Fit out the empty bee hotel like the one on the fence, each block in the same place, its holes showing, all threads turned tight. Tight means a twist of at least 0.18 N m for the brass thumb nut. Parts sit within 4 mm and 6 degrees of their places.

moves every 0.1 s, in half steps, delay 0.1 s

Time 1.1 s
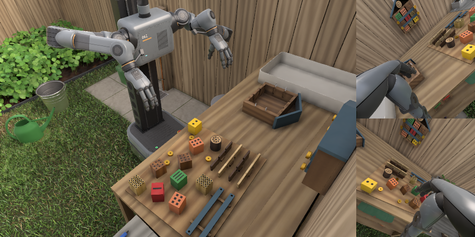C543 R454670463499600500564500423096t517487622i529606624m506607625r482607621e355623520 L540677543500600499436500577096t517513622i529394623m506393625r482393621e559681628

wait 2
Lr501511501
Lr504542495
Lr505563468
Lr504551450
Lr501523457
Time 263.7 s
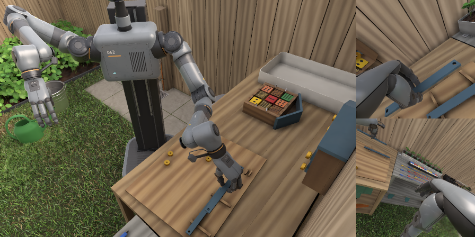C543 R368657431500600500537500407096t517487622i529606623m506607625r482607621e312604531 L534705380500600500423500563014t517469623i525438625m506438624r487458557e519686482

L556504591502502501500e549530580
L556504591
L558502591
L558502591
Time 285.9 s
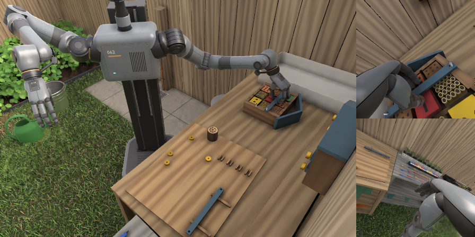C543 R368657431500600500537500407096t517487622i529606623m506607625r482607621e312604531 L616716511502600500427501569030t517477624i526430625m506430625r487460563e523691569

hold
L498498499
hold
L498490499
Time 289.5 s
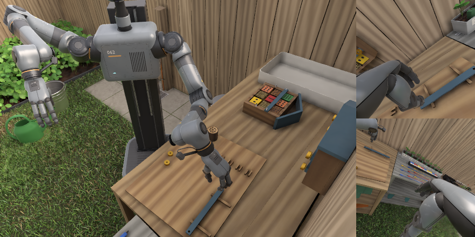C543 R368657431500600500537500407096t517487622i529606623m506607625r482607621e312604531 L518708374500600500422500563031t517477624i526430625m506430625r487460566e509684474

L469568456
L486578479
L497568494
L502544501
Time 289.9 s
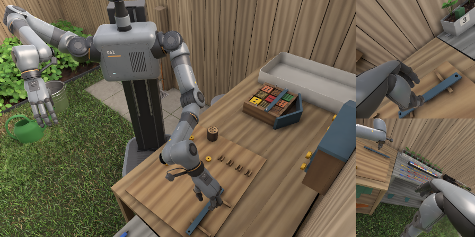C543 R368657431500600500537500407096t517487622i529606623m506607625r482607621e312604531 L512721366500600501422500562031t517477624i526430625m506430625r487460566e503684471

L501522503
hold
L500500500
hold
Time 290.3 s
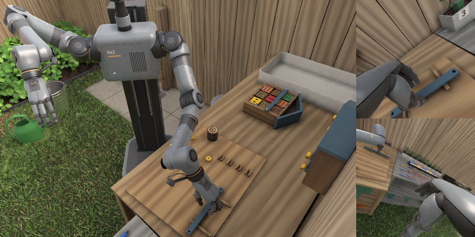C543 R368657431500600500537500407096t517487622i529606623m506607625r482607621e312604531 L512725366500600500422500563031t517477624i526430625m506430625r487460566e503684471

Le512494499
Le525488500
Le532482499
Le532480499
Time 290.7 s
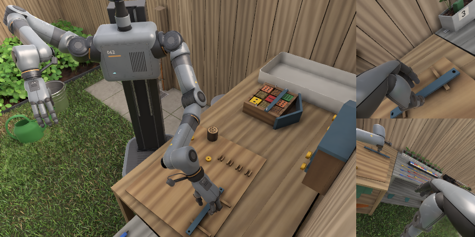C543 R368657431500600500537500407096t517487622i529606623m506607625r482607621e312604531 L512725366500600500422500562031t517477624i526430625m506430625r487460566e507682471

L501500503e528482499
Le516490499
hold
L500500500
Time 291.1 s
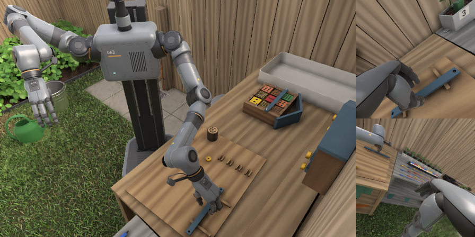C543 R368657431500600500537500407096t517487622i529606623m506607625r482607621e312604531 L512725366500600500422500563031t517477624i526430625m506430625r487460566e511680471

hold
hold
L499514502
L497526505501502498500
L498532504
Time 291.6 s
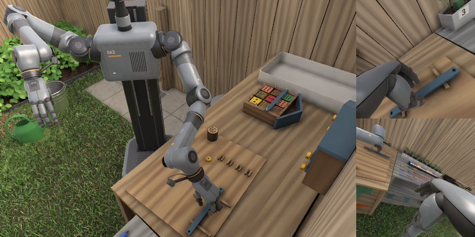C543 R368657431500600500537500407096t517487622i529606623m506607625r482607621e312604531 L512728366500600500422500563031t517477624i526430625m506430625r487460566e510681472

L499526502
L499516502
hold
hold
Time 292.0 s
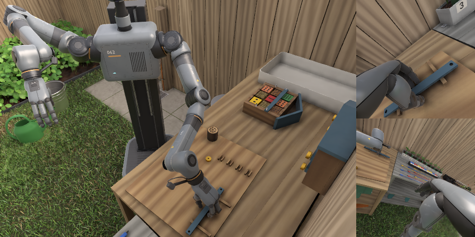C543 R368657431500600500537500407096t517487622i529606623m506607625r482607621e312604531 L512732367500600500423500563031t517477624i526430625m506430625r487460566e509682472

L500500500
Lt500496500i500503500m500503500
Lt500494500i499505500m500505500
Lt500494500i499505500m500505500
Lt500495500i499506500m500505500
Lt500495500i499506500m500505500
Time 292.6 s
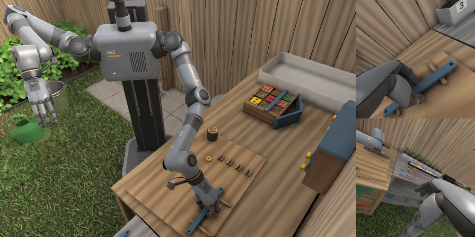C543 R368657431500600500537500407096t517487622i529606623m506607625r482607621e312604531 L512732367500600500423500563020t517471624i525435625m506435625r487460566e509682472

Lt499500500i499506500m500505500
Lt500495498i500503499m500502499
Lt501486496i500505498m500504498r500500498
Lt503478493i499508497m500507497r500500497
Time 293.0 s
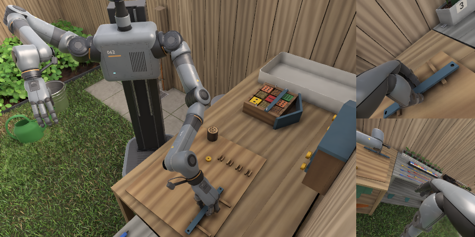C543 R368657431500600500537500407096t517487622i529606623m506607625r482607621e312604531 L512732367500600500423500563017t517471624i525438625m506438625r487460566e509682472

Lt503478493i499510497m500509496
Li499512496m500510496r500500497
Lr500500497
hold
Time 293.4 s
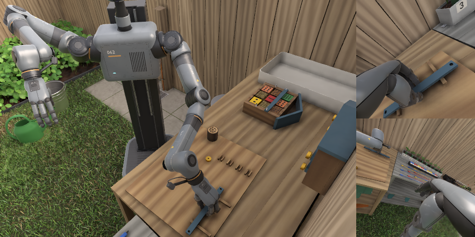C543 R368657431500600500537500407096t517487622i529606623m506607625r482607621e312604531 L512732367500600500423500563015t517469623i525438625m506437625r487460562e509682472

Lr500500497
hold
L500496500
L500482500t503479493r500499498
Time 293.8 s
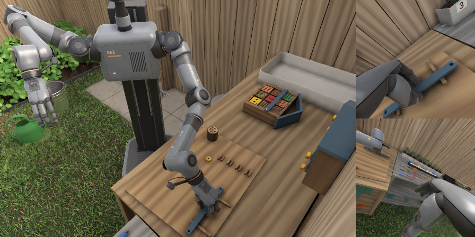C543 R368657431500600500537500407096t517487622i529606623m506607625r482607621e312604531 L512732367500600500423500563015t517469623i525438625m506438625r487460559e509682472

L500464500
L500442500
L503424504r500499499
L510412519
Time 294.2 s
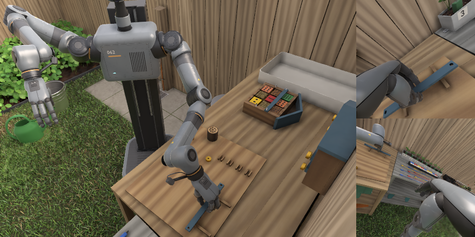C543 R368657431500600500537500407096t517487622i529606623m506607625r482607621e312604531 L512720367500600500422500563015t517469623i525438625m506438625r487458557e512679471

L522414536e547490518
L536438560
L549466580502502501500
L556486591
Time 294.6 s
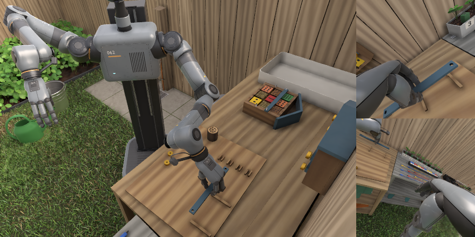C543 R368657431500600500537500407096t517487622i529606623m506607625r482607621e312604531 L519706379500600499423501564015t517469623i525438625m506438625r487458557e524681480

L555498592
L555504594
L555504592502502501500
L557502593e548504593
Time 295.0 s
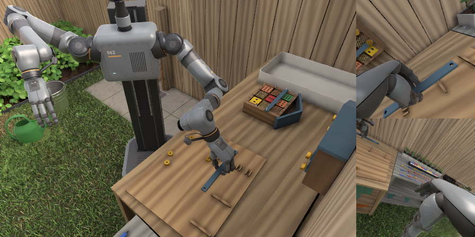C543 R368657431500600500537500407096t517487622i529606623m506607625r482607621e312604531 L531705398500600499423500564015t517469623i525438625m506438625r487458557e535685498

L557502593e543498595
L555502592
L555504592
L555502592
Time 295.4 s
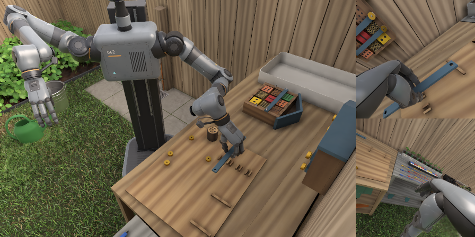C543 R368657432500600500537500407096t517487622i529606623m506607625r482607621e312604531 L541705416500600499423500564015t517469623i525438625m506438625r487458557e541685514

L556502591503502499500
L555502590
L555500590
L555500590500500500500
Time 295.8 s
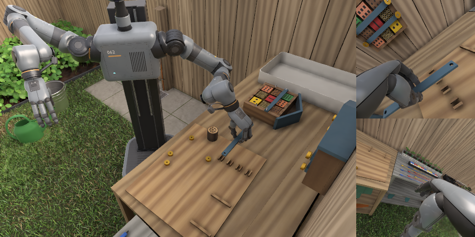C543 R368657431500600500537500407096t517487622i529606623m506607625r482607621e312604531 L555706439500600500424500565015t517469623i525438625m506438625r487458557e543685541

L556500588
L555502590e476492589
L555502590502502501500e472490584
L555500590e464492578
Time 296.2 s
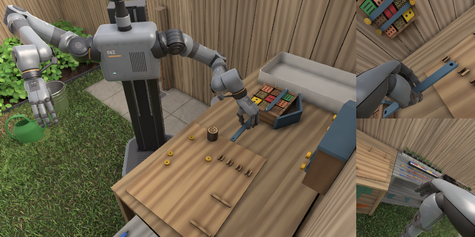C543 R368657431500600500537500407096t517487622i529606623m506607625r482607621e312604531 L567706459500600500424500566015t517469623i525438625m506438625r487458557e537683561

L556500588500500500500e460492572
L556502588500500500500e461490565
L557502589e459488560
L556500588e461486552
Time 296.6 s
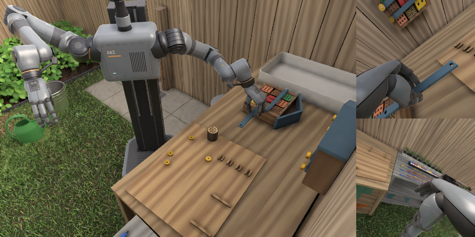C543 R368657431500600500537500407096t517487622i529606623m506607625r482607621e312604531 L579706478500600500425500566015t517469623i525438625m506438625r487458557e528681575

L556500591
L555502590
L557500589e465502527
L557500589500502500500e468514513
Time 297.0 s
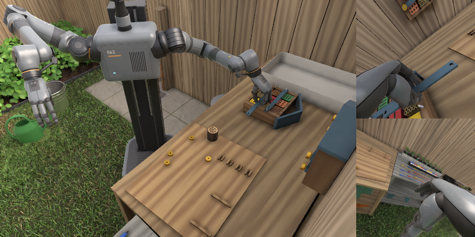C543 R368657432500600500537500407096t517487622i529606623m506607625r482607621e312604531 L590706496500600500425500566015t517469623i525438625m506438625r487458557e522679583

L556502588
L552504582e483508507
L549508575501500498500e487518495
L535518554e489516494
